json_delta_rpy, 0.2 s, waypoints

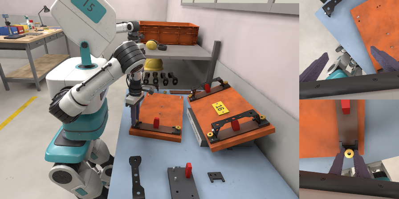R 297 6 916, 0 0 -100, -41 -91 0, 26. L 271 330 1109, 0 0 -100, 87 -50 0, 128. Base. Camera 328 -824 1497, 5 88 -47, 100 -3 4

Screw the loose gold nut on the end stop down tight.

{"right": {"position": {"x": 0.3, "y": -0.1, "z": 1.3}, "rotation": {"roll": -0.1, "pitch": -0.2, "yaw": -27.0}, "grip": 0.00}, "left": {"position": {"x": 0.2, "y": -0.2, "z": 0.5}}, "base": {"forward": -0.2, "left": -0.1, "turn_left": 0.0}}
